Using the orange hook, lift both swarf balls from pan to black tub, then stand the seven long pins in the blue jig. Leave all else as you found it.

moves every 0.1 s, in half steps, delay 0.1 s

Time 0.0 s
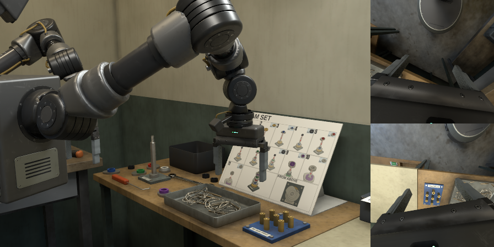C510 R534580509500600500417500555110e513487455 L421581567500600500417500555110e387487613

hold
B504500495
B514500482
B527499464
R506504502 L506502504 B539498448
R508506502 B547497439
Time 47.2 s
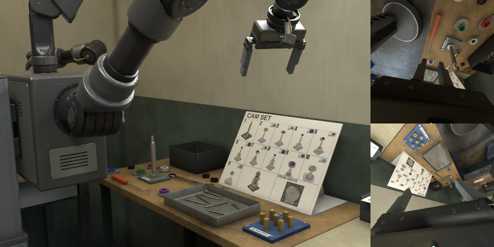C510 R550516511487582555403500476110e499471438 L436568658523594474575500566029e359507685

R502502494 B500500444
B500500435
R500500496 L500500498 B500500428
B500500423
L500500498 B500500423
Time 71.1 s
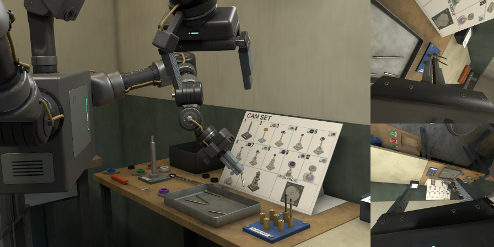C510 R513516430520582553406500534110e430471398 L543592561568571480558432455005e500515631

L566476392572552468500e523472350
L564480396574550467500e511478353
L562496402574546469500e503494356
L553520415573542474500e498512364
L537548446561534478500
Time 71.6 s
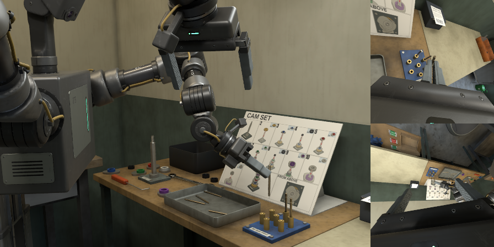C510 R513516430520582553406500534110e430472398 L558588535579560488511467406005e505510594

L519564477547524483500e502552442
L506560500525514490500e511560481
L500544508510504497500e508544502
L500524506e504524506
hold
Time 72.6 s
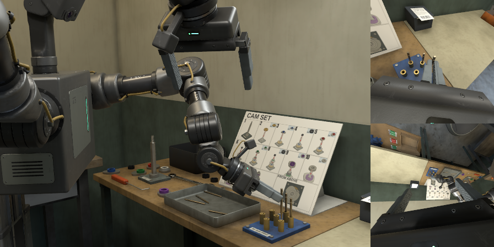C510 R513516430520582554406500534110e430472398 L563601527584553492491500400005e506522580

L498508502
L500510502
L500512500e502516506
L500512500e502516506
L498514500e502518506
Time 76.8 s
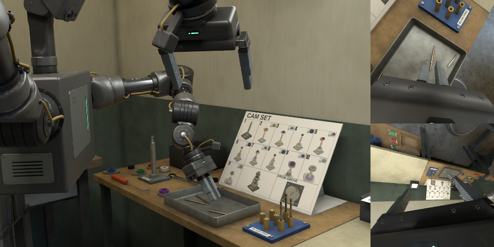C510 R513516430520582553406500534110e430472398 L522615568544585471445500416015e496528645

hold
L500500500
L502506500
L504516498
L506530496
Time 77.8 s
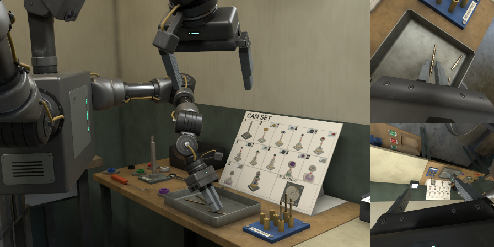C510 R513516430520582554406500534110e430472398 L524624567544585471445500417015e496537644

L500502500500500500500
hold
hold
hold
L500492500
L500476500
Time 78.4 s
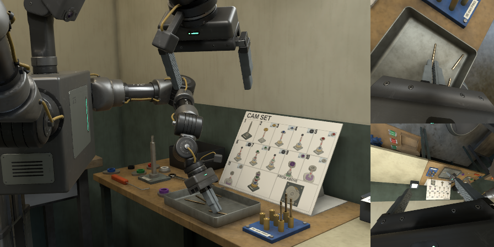C510 R513516430520582554406500534110e430472398 L523625567544585471445500416005e496538644

L500452500498496500500
L500426500492490502500e498436502
L504416496479476509500
L511420489461454516500
L523440481449438525500
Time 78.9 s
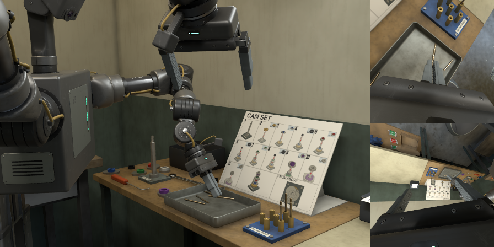C510 R513516430520582554406500534110e430471398 L524610566544584468455490411005e495527646

L536456472444432529500
L550466465442432532500
L556472461440432534500e500516502
L558474460440434536500e504522498
L556474459440436538500e508526494
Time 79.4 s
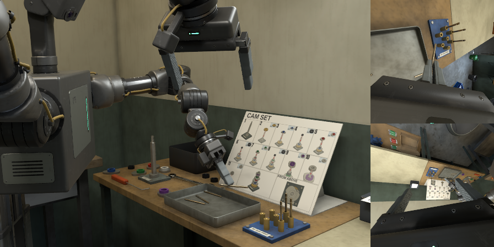C510 R513516430520582554406500534110e430472398 L534600558545577455516443419005e493527649

L554474461440438540500
L556474461441438544500
L558476460441440546500
L556476459441444548500
L556476459441446550500
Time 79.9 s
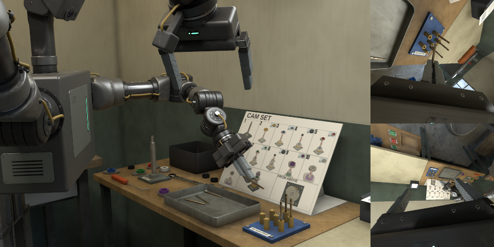C510 R513516430520582554406500534110e430472398 L548594548545568442570433475005e495534646

L556474461441446552500
L552484463441448554500
L546500465441450556500e509548475
L532524474449458551500
L519542487457466545500
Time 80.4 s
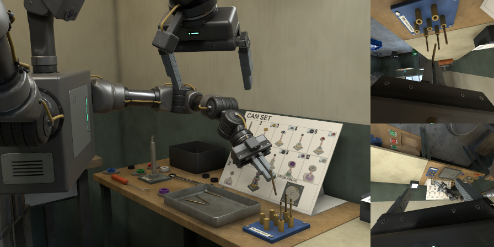C510 R513516430520582553406500534110e430472398 L560591538543557430590476536005e498545641

L506548496470476532500
L500544500485488515500
L500528500
hold
hold
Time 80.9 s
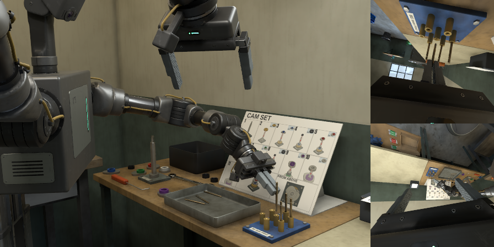C510 R513516430520582553406500534110e430472398 L562601537543553427586500551005e496557639

L498500500
hold
hold
L500504502
L500510500
L500512500
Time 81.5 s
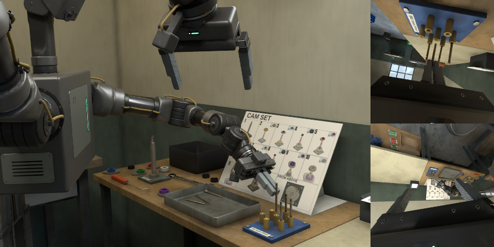C510 R513516430520582554406500534110e430472398 L562601537543553427586500551005e496557639

L500512500
L500512502
L500514502
L500512500
L500512500
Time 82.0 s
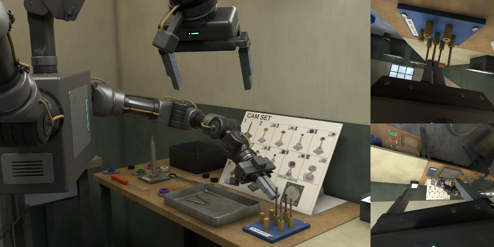C510 R513516430520582554406500534110e430472398 L562604538543553427586500551005e496559639

L500512500
L500514500
L500512500
L500512500
L500512500
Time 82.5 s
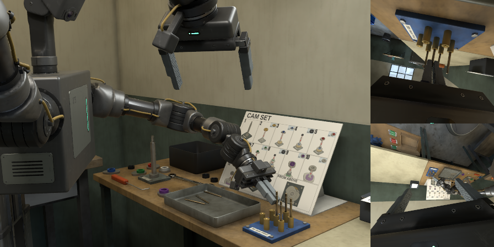C510 R513516430520582554406500534110e430472398 L562607537543553427586500551005e495561638

L500512500500500500510
L500508502
hold
hold
hold
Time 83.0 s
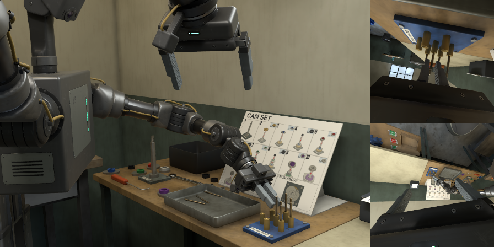C510 R513516430520582554406500534110e430472398 L562610538543553427586500551015e495562638

hold
L494486506
L491468513
L487434519e498458528
L483410523500500502500e498438534
L468402540504502504500
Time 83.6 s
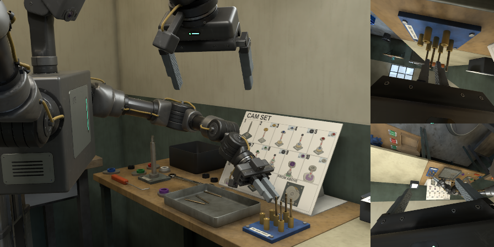C510 R513516430520582554406500534110e430472398 L561604540543553427586500551015e494559641

L451416557508502506500
L431452580510502505500
L418490597510502505500
L408516610510504507500
L406522610510504507500e413484591
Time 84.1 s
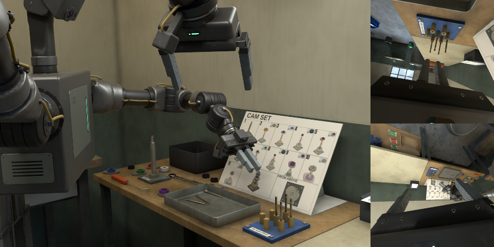C510 R513516430520582554406500534110e430472398 L548588555541559430586499550015e487546657

L406522608510504507500e407484586
L406522606510502505500e401482580
L404524608510502507500
L406526608510502507500
L410540604508504508500
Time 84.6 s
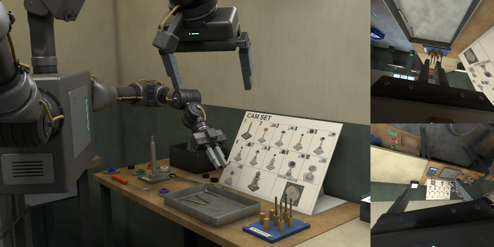C510 R513516430520582554406500534110e430472398 L526593582537567435587499549015e464542678

L421558591508504508500
L447578559508502506500
L474588528506502504500
L494576506504502504500
L500552502
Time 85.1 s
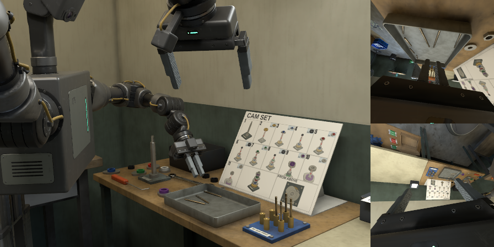C510 R513516430520582553406500534110e430472398 L510608600533572439588500547015e446544686

L500524502
L498508502
hold
hold
hold
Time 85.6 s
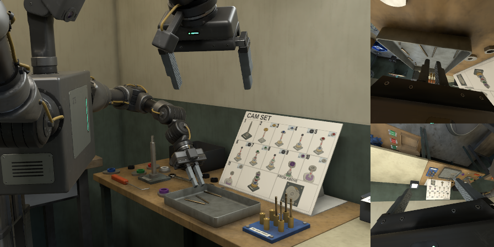C510 R513516430520582554406500534110e430472398 L510614601532573440589500547015e447547686

L502512500
L500524500
L500536500
L500540500
L502538500
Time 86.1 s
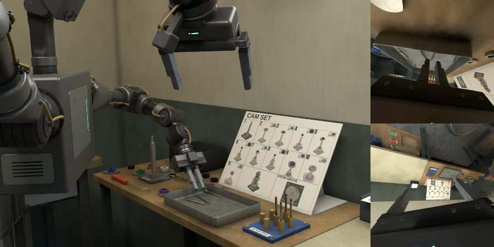C510 R513516430520582554406500534110e430472398 L510618601531573440589500547015e447549685

L500530500500500500485e506508496
L500516500e504502498
L500506500e502498500
hold
L498500500
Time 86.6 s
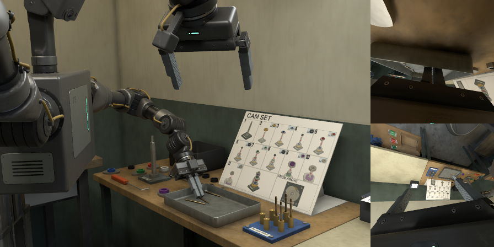C510 R513516430520582554406500534110e430472398 L511624601532573440588500547005e448551685

L498486500500500500500
L500466500
L502436500504502496500
L504414498509508487500
L513402485522524469500
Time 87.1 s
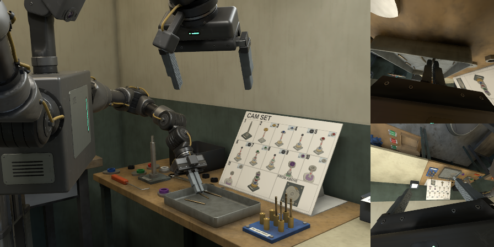C510 R513516430520582553406500534110e430472398 L511618601532573440589499546005e447548685

L530406470537540452500
L553426447549550443500
L572450426555554441500e619478443
L581468413559554444500e640478421
L583472411561552446500e641472405
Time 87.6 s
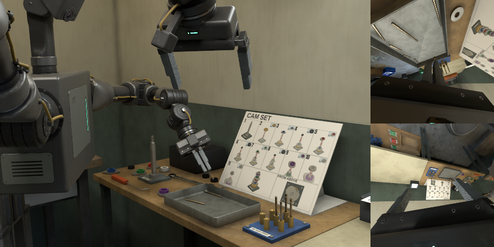C510 R513516430520582553406500534110e430472398 L520599592543575451589455509005e460541680

L581472411563552448500e632466390
L581472411565552452500e623458376
L581472411567552456500e610452367
L581474413570552460500
L581472413572550462500
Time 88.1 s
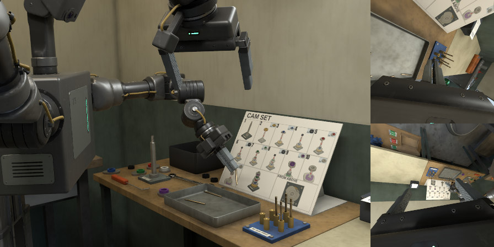C510 R513516430520582553406500534110e430472398 L539592569558575468552436444005e491533652

L579478413574550465500
L573496419576548469500
L564518430575546473500
L542546457563538480500e524502398
L519564483547528485500
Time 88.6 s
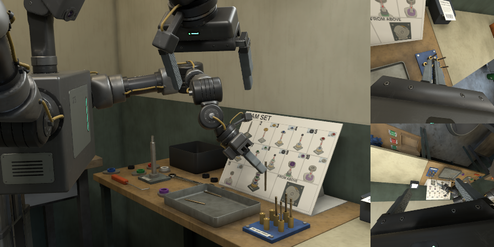C510 R513516430520582553406500534110e430472398 L558589549569571487504478403005e506524617

L506562500528516492500
L500548504
L500524504
hold
hold
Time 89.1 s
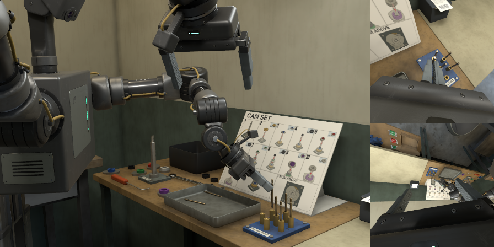C510 R513516430520582553406500534110e430472398 L560601547573568493490500400005e508529609

hold
hold
hold
L498504502
L498506502
L498510500
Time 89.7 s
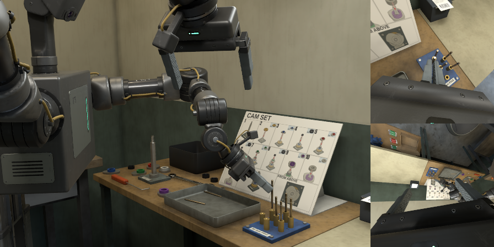C510 R513516430520582554406500534110e430472398 L560602547573568493490500400005e508529609

L500512500
L500514500
L500512500
L500512500
L500512500
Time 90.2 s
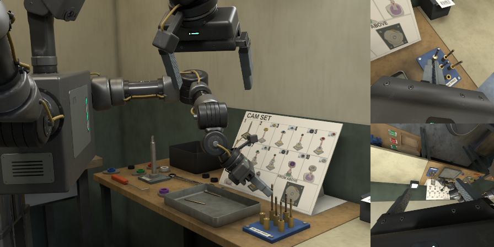C510 R513516430520582554406500534110e430472398 L560605547573568493490500400005e508531609

L498512500
L498512500
L500512500
L500512500
L500512500
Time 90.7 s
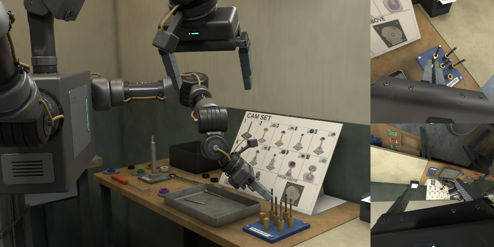C510 R513516430520582554406500534110e430472398 L560608547573568493490500400005e508533609

L500512502500500500510
hold
hold
hold
hold
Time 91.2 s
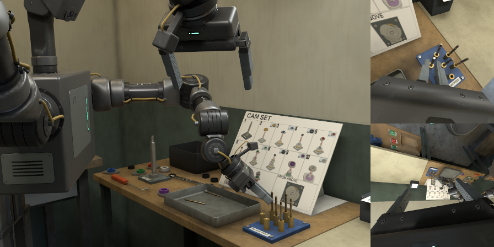C510 R513516430520582554406500534110e430472398 L560609547573568493490500400015e508535609

hold
L492486500
L484470499
L478444499
L474426504502500504500e496434496
L477416519513504517500e489390491
L480422539524508535500e479366491
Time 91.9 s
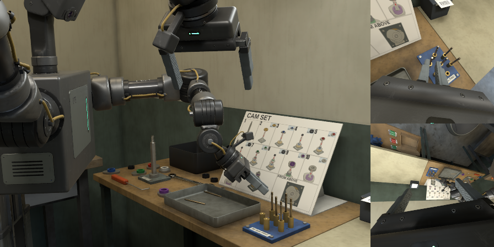C510 R513516430520582554406500534110e430472398 L556600547572569493490500400015e507528609

L482450571531510546500e477394511
L480484595531512550500e476426528
L471512610529512552500e480454533
L459520611527514552500e484466529
L440522600523514553500e485470521
